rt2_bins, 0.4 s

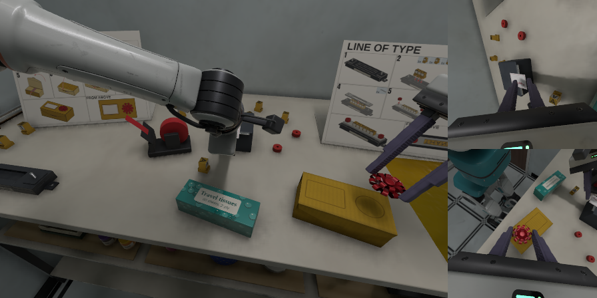R 376 -283 136, -16 48 -86, 95 31 0, 52. L 569 -13 94, 70 -9 -71, -70 10 -70, 26. Base. Camera 155 1 396, 76 1 -65, 1 -100 0

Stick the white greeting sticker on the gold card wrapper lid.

0 128 128 128 128 128 128 156 134 127 122 128 128 128 203 128 128 128
